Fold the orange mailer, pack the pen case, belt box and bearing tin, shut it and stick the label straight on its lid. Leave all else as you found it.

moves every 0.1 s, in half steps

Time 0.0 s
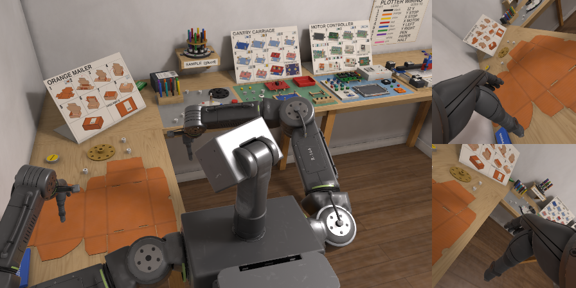C535 R476681498500600500477500597081t513490603i518589604m503590605r489590602l476588586e556626459 L394680428500600500523500403081t513510603i518411604m503410605r489410602l476412586e394668338

R503498497 L501498498
R503494500 L503494500
R503484500e497488500 L504484498e499486502
R503470500e497472500 L504470498e500470500
R503454497e497456500 L503454497e500454500
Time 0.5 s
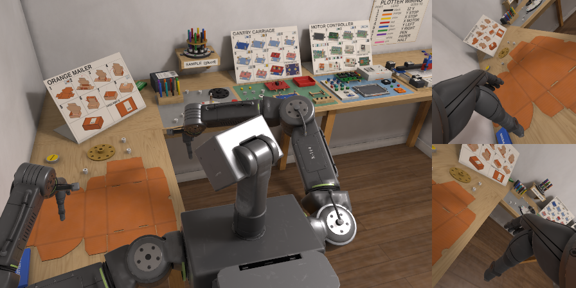C535 R476678498500600500477500597081t513490603i518589604m503590605r489590602l476588586e556624459 L394677429500600500523500403081t513510603i518411604m503410605r489410602l476412586e394666339

R503440497e498448499 L503440497e497446503
R503438497e498448499 L503436497e498446506
R503442500e498450499 L503440500e498448506
R503446500e497452500 L503446500e497450503
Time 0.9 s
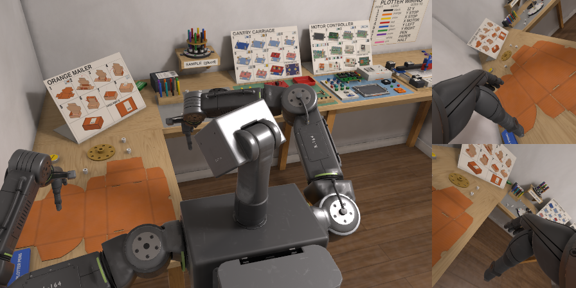C535 R476669498500600500477500597081t513490603i518589604m503590605r489590602l476588586e556615459 L394667428500600500523500403081t513510603i518411604m503410605r489410602l476412586e394657339

R503450500e499452502 L503452500e500452500
R503448497e499450502 L503448497e500448500
R503448497e499448502 L503446497e500446500
R503442497e497446500 L503440497e499442502
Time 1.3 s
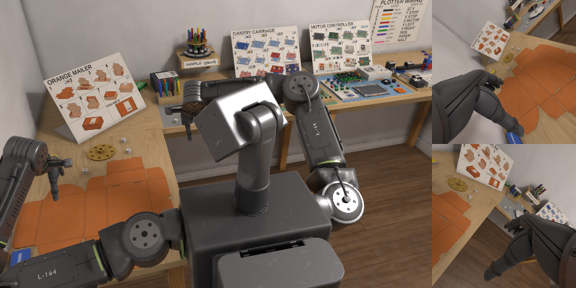C535 R476660498500600500477500597081t513490603i518589604m503590605r489590602l476588586e556606459 L394659428500600500523500403081t513510603i518411604m503410605r489410602l476412586e394648339

R504444498e497446500 L501442498e499444502
R504444498e497448500 L503444500e499446502
R504448498e497450500 L503448500e499448502
R503452497e497452500 L504454498e501450498
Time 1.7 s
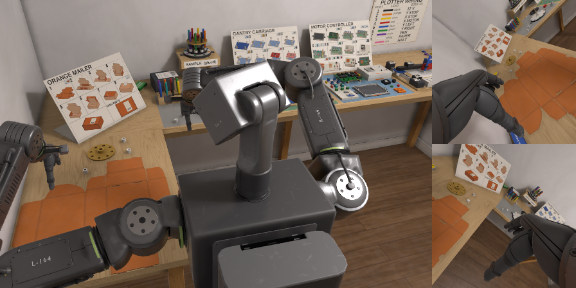C535 R476650498500600500477500597081t513490603i518589604m503590605r489590602l476588586e556597459 L394649428500600500523500403081t513510603i518411604m503410605r489410602l476412586e394639339

R503464497e496458502 L503464497e502454494
Re496474502
R503492500
R503498500
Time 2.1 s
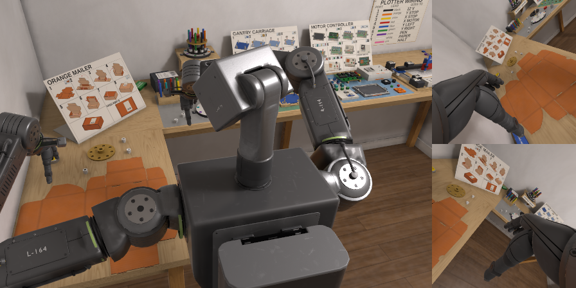C535 R476646498500600500477500597081t513490603i518589604m503590605r489590602l476588586e556591459 L394645428500600500523500403081t513510603i518411604m503410605r489410602l476412586e394633338

L503496500
hold
hold
hold
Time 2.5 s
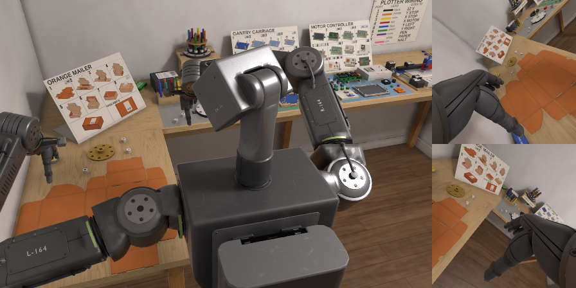C535 R476646498500600500477500597081t513490603i518589604m503590605r489590602l476588586e556591459 L394645428500600500523500403081t513510603i518411604m503410605r489410602l476412586e394633338

B501497503
B502493509
B503487517
B505481525
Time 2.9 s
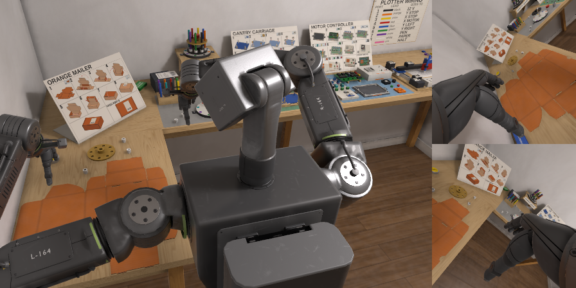C535 R474646498500600500474500597081t513490603i518589604m503590605r489590602l476588586e556591462 L394645426501600500526500403081t513510603i518411604m503410605r489410602l476412586e397633337

B507475532
B508470538
B510466544
B511461550
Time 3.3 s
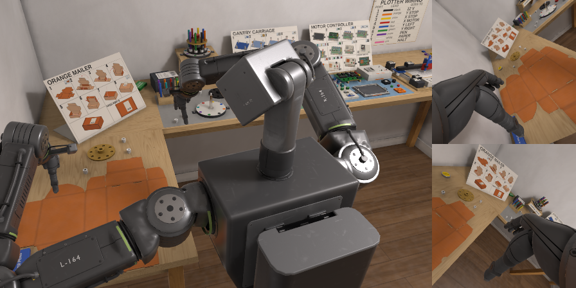C535 R471646499500600500463500593081t513490603i518589604m503590605r489590602l476588586e556591471 L400645418500600500537500407081t513510603i518411604m503410605r489410602l476412586e411633330

B513457556
B514452561
B516448567
B517445571
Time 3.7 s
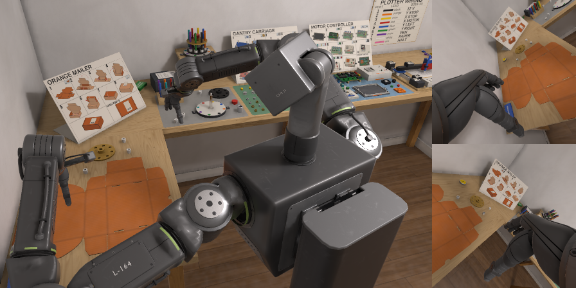C535 R465646499500600500447500585081t513490603i518589604m503590605r489590602l476588586e554591486 L410645406500600500553500415081t513510603i518411604m503410605r489410602l476412586e436633322

B519442575
B520440579
B521437583
B521435585
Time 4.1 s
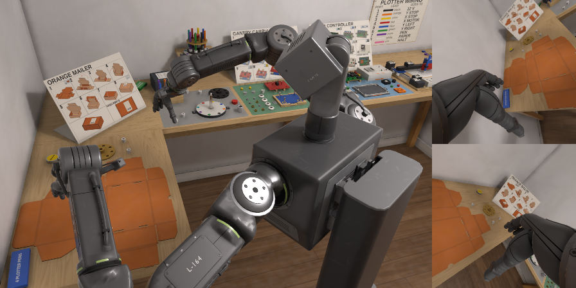C535 R457646497500600500429500570081t513490603i518589604m503590605r489590602l476588586e547591505 L425645395500600500571500430081t513510603i518411604m503410605r489410602l476412586e469633319

B521434586
B522433587
B523432588
B523432589
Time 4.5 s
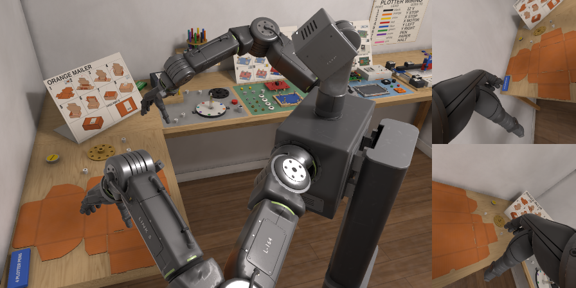C535 R450646494500600500413500550081t513490603i518589604m503590605r489590602l476588586e535591524 L445645386500600500587500450081t513510603i518411604m503410605r489410602l476412586e506633324

B522433588
B522434587
B521435585
B521436583
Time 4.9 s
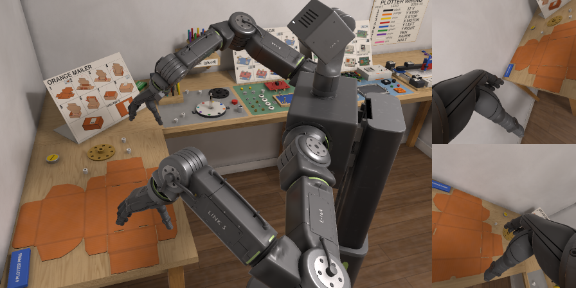C535 R444646488500600500404500527081t513490603i518589604m503590605r489590602l476588586e518591538 L465645383500600500596500473081t513510603i518411604m503410605r489410602l476412586e540633338

B520438580
B519441577
B518444573
B516447569
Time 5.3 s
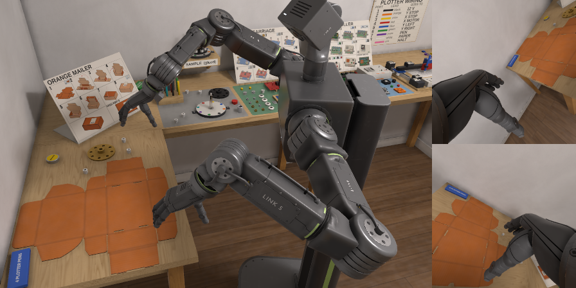C535 R439646483500600500400500505081t513490603i518589604m503590605r489590602l476588586e501591548 L483645385500600500600500495081t513510603i518411604m503410605r489410602l476412586e567633357

B515451564
B513455559
B512459553
B511463547
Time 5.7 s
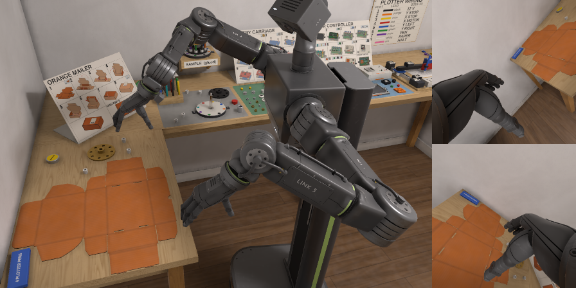C535 R437646478500600500401500488081t513490603i518589604m503590605r489590602l476588586e486591552 L497645388500600500599500511081t513510603i518411604m503410605r489410602l476412586e585633376

B509469540
B507474534
B506479527
B504484520
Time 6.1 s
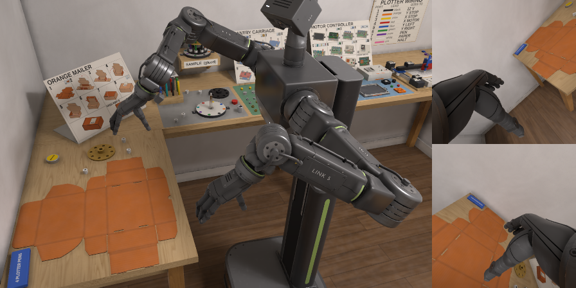C535 R436646475500600500402500479081t513490603i518589604m503590605r489590602l476588586e477591554 L504645391500600500598500521081t513510603i518411604m503410605r489410602l476412586e593633389

B503490512
B501496506
hold
hold
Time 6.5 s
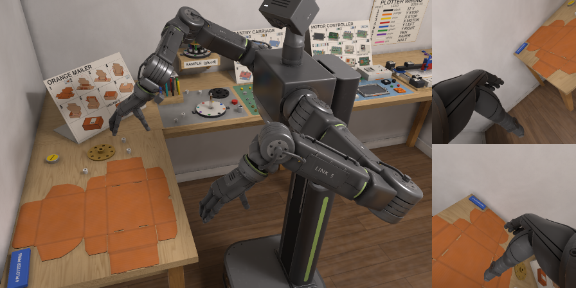C535 R436646474500600500403500478081t513490603i518589604m503590605r489590602l476588586e475591554 L505645392500600500597500522081t513510603i518411604m503410605r489410602l476412586e595633392

hold
hold
hold
E493502
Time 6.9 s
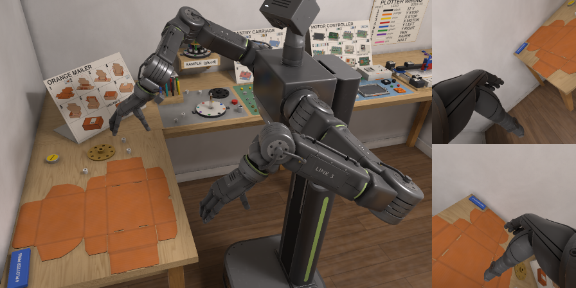C535 R436646474500600500403500478081t513490603i518589604m503590605r489590602l476588586e475591554 L505645392500600500597500522081t513510603i518411604m503410605r489410602l476412586e595633391

E470510
E440520
E415528
E410529
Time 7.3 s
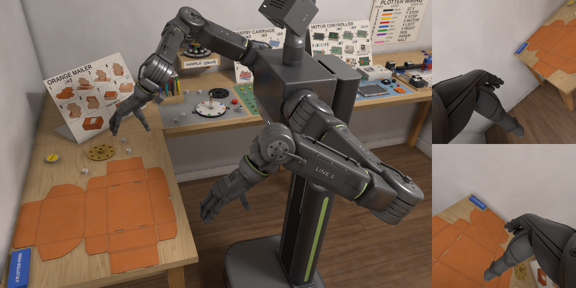C535 R436646474500600500403500478081t513490603i518589604m503590605r489590602l476588586e475591554 L505645391500600501597500522081t513510603i518411604m503410605r489410602l476412586e595633391

E428523
hold
hold
hold
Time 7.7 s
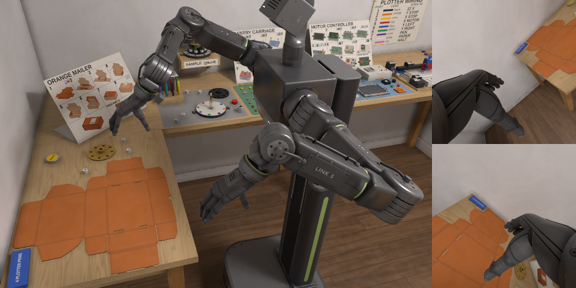C535 R436646474500600500403500478081t513490603i518589604m503590605r489590602l476588586e475591554 L505645392500600500597500522081t513510603i518411604m503410605r489410602l476412586e595633391

hold
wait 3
R501500502500498500500
R500504498500492500500
R496512491500482502500e484532500
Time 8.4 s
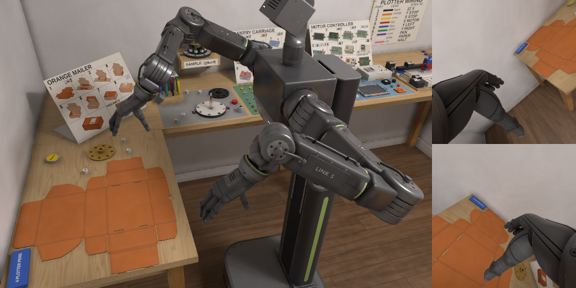C535 R436646474500600500403500476081t513490603i518589604m503590605r489590602l476588586e475591554 L505645392500600500597500522081t513510603i518411604m503410605r489410602l476412586e595633391

R489522485501470504500e472558505
R478532482502458507500e464584512
R465542485501448513500e460608519
R448554495502446517500e463630526
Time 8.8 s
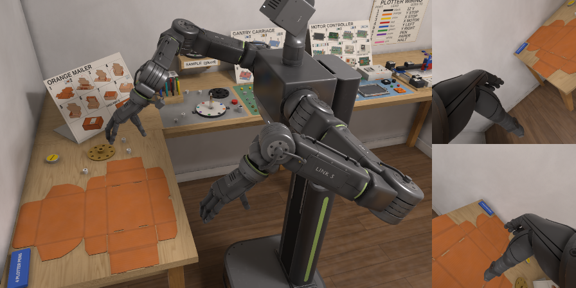C535 R432651470497600501411498455081t513490603i518589604m503590605r489590602l476588586e470603556 L505645392500600500597500522081t513510603i518411604m503410605r489410602l476412586e595633391

R428566515504446526500e468654535
R409582543509452531500e482666541
R392600576516460537500e498676549 Le499500498
R385620612525470539500e516676553
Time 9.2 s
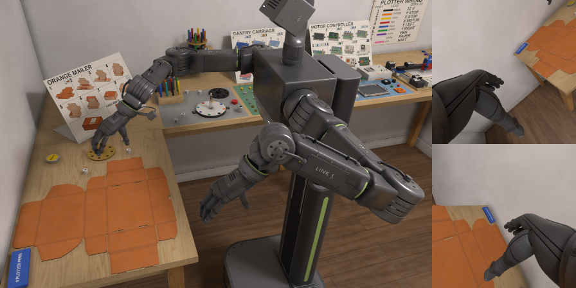C535 R417664475480598503429488431081t513490603i518589604m503590605r489590602l476588586e466630563 L505645392500600500597500522081t513510603i518411604m503410605r489410602l476412586e595632392

R387640645535480540500e533670558
R399650673547486536500e547656559
R420652688554492530500e556636557
R442644690556494524500e559614554
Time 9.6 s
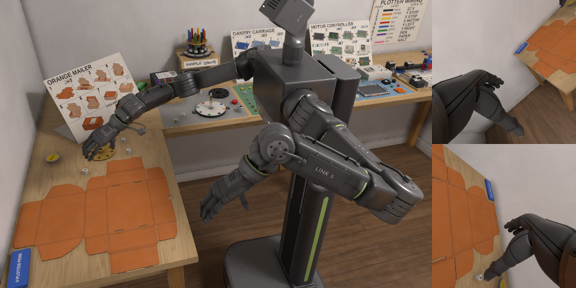C535 R399688502459589522439492421081t513490603i518589604m503590605r489590602l476588586e472657573 L505645392500600500597500522081t513510603i518411604m503410605r489410602l476412586e595633392

R465626675553496517500e556590547
R482600646547498512500e549568535
R494570606535500507500e535546523
R499538562e520524511
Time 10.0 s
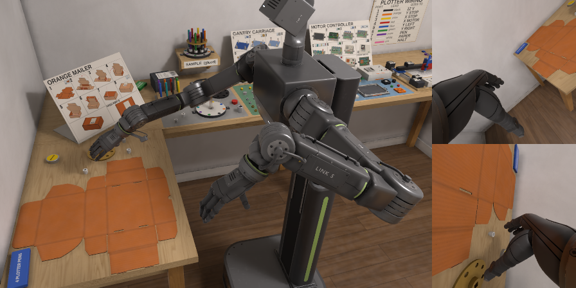C535 R393706529452576544441509420081t513490603i518589604m503590605r489590602l476588586e481670580 L505645392500600500597500522081t513510603i518411604m503410605r489410602l476412586e595633392

R500516527510500502500e507510504
R500502508
hold
hold
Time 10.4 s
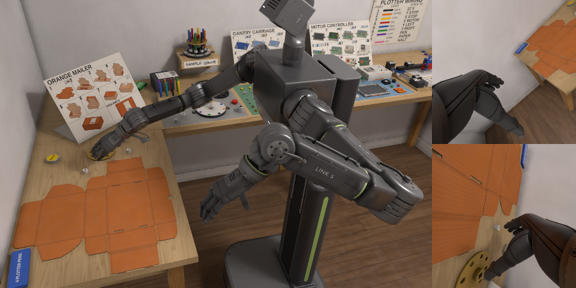C535 R393708532451573547441512420081t513490603i518589604m503590605r489590602l476588586e482672581 L505645392500600500597500522081t513510603i518411604m503410605r489410602l476412586e595633391

hold
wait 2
R503496503
hold
R503498505
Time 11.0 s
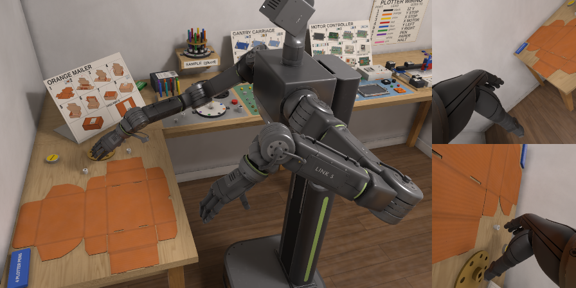C535 R393708532451573547441512420081t513490603i518589604m503590605r489590602l476588586e482672581 L505645392500600500597500522081t513510603i518411604m503410605r489410602l476412586e595633391

hold
hold
hold
R500536498 L490512508489502510500
R499566496498500500500 L478524513478506521500e510520509
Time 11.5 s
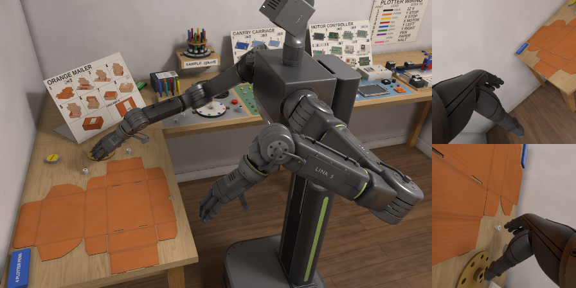C535 R393711532452574547441512420081t513490603i518589604m503590605r489590602l476588586e482672581 L504646392497600498598503522081t513510603i518411604m503410605r489410602l476412586e595633392

R501566496 L468534519470510530500e516532512
L464534520467512533500e519538513
R502510500 L464538522469512532500e517540513
L466538522469512532500e515542514
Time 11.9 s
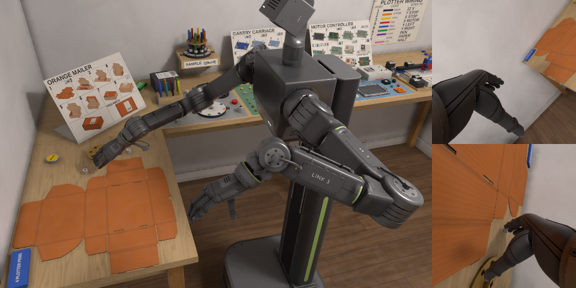C535 R393718531452574547441512420081t513490603i518589604m503590605r489590602l476588586e483674578 L497652394479596480596524513081t513510603i518411604m503410605r489410602l476412586e598639394

L464538522469514532500e509544515
L462540521469514533500e508548516
L460542521469514533500e502552517
L459544523471516534500e500556518
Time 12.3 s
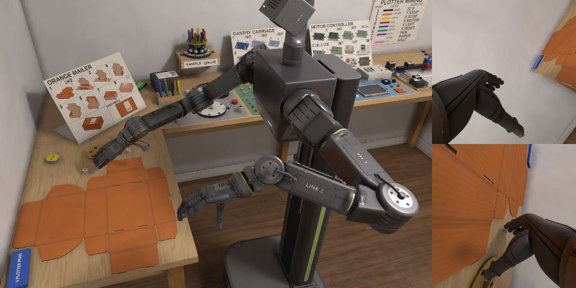C535 R393718531452574547441512420081t513490603i518589604m503590605r489590602l476588586e483674578 L489659397459585466590543499081t513510603i518411604m503410605r489410602l476412586e600647396

L455546522471518532500e494556517
L453550521472518530500
L449554522470520530500
L445560523470522528500
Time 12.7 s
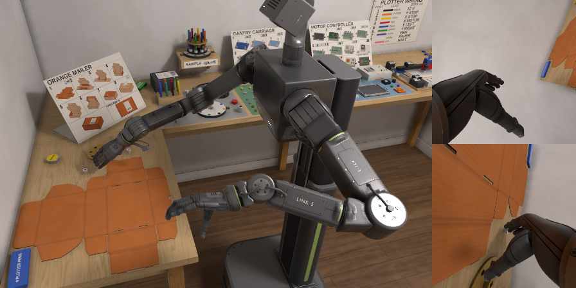C535 R393718531452574547441512420081t513490603i518589604m503590605r489590602l476588586e483674578 L480667400441569458580557481081t513510603i518411604m503410605r489410602l476412586e598657400

L434568525469524525500
L425576527470524521500
L416582531472524514500
L409586533472524503500
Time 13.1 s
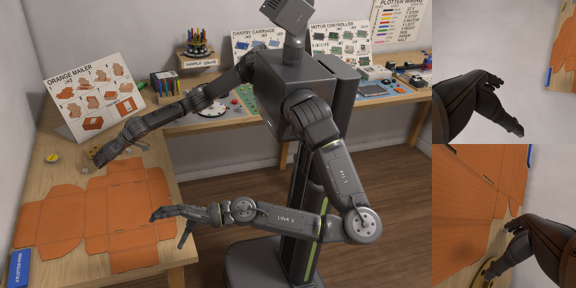C535 R393718531452574547441512420081t513490603i518589604m503590605r489590602l476588586e483674578 L466680405428553456569560460081t513510603i518411604m503410605r489410602l476412586e590672405

L405586534476520490500
L405586532479514478500
L408582531483506469500
L413576528485500461500
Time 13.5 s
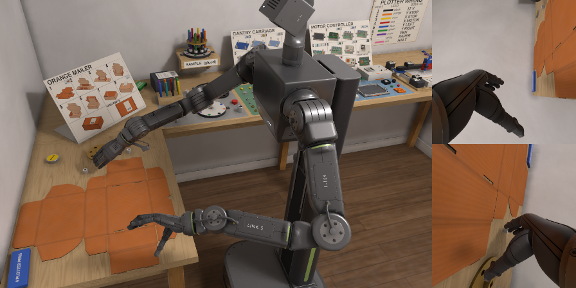C535 R393718531452574547441512420081t513490603i518589604m503590605r489590602l476588586e483674578 L450695411431556455572546448081t513510603i518411604m503410605r489410602l476412586e572676403

L419568525486494457500
L427562521486490455500
L433556520488488456500
L437552521488486456500
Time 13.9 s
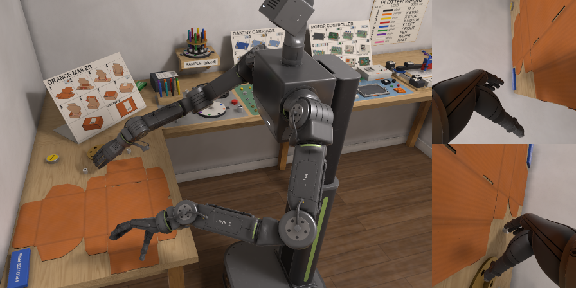C535 R393718531452574547441512420081t513490603i518589604m503590605r489590602l476588586e483674578 L437706414449568447583523449081t513510603i518411604m503410605r489410602l476412586e552674403

L439548522488484456500
L441546522488482458500
L443546523488482458500
L447542522489482462500
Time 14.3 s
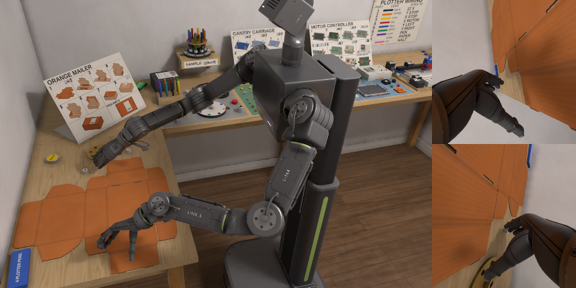C535 R393718532452574547441512420081t513490603i518589604m503590605r489590602l476588586e483674578 L427715417473573438590497457081t513510603i518411604m503410605r489410602l476412586e533674411

L465528516492488473500
L484512508
hold
L504498501500498500500
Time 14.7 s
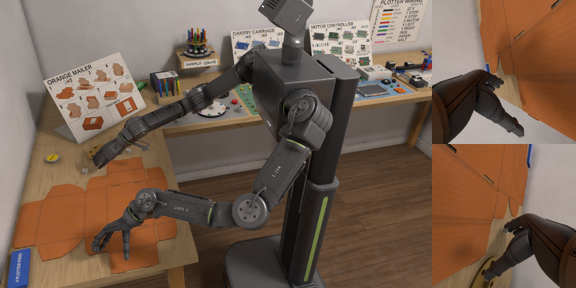C535 R393718532452574547441512420081t513490603i518589604m503590605r489590602l476588586e483674579 L424718419482574435591488461081t513510603i518411604m503410605r489410602l476412586e524674418

hold
hold
R501510502 L501510502
R503520503 L503520503
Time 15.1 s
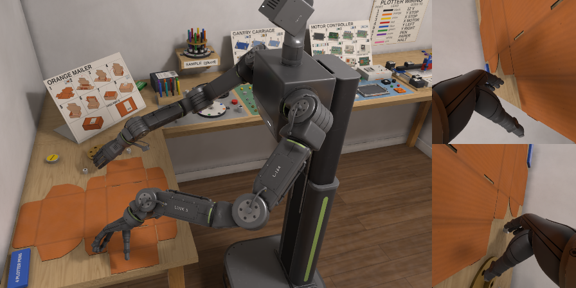C535 R393719532452574547441512420081t513490603i518589604m503590605r489590602l476588586e483674578 L424719419483574435592488462081t513510603i518411604m503410605r489410602l476412586e524674418

R506528501 L503528503
R506528500 L506528501
R506528500 L505528503
R509526498 L509526506
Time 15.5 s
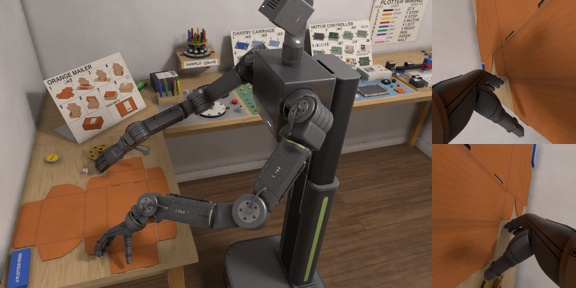C535 R394724532452574547441512420081t513490603i518589604m503590605r489590602l476588586e484676577 L424724419483574435592488462081t513510603i518411604m503410605r489410602l476412586e524676420

R516518496 L512518511
R526508496 L518508517
R545504503 L538502520
R561502511 L559502519
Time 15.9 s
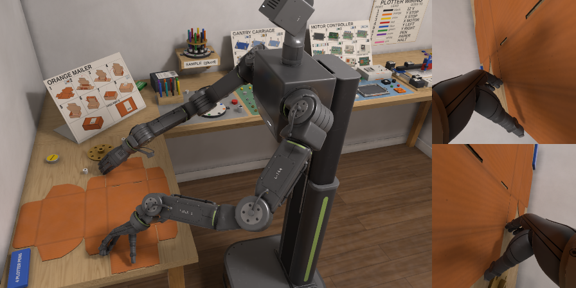C535 R398725531451574547441511420081t513490603i515590604m503590605r489590602l476588586e487678579 L428725422482574435592488462081t513510603i516410604m503410605r489410602l476412586e527677420

R572502516i503499501 L574502518i503501501
R578502519 L578500517
R576500519i504498501 L578500517
R573502520 L576502517i503501501
